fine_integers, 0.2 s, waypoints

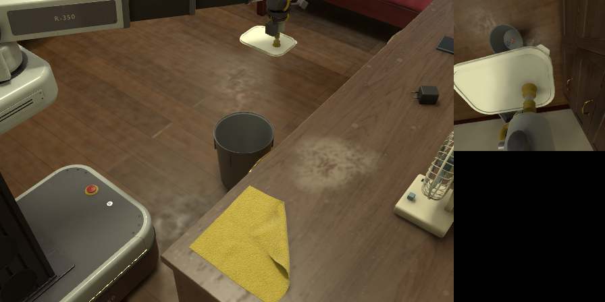R 723 -357 754, 0 0 -100, 0 -100 0, 0. Camera -307 -1056 1560, 53 47 -71, 64 -76 -2
72269,-35715,75391,-31370,-28,-77,0

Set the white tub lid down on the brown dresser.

70361,-38889,79988,-31393,-17,-51,0
